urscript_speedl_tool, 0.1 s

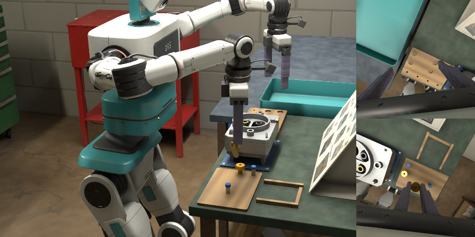R 139 648 1428, -1 100 0, -7 0 -100, 25. L 317 645 1900, 0 100 0, 26 0 -97, 128. Base. Camera 794, -1 38 92, 100 4 0

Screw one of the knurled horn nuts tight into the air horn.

speedl(in_tool([0.143, -0.158, -0.040, -0.02, 0.07, -0.39]), a=5) # right
rq_move(255) # right
speedl(in_tool([0.000, 0.000, 0.000, 0.00, 0.00, 0.00]), a=5) # left
rq_move(1) # left
set_base([0.000, 0.000, 0.00])
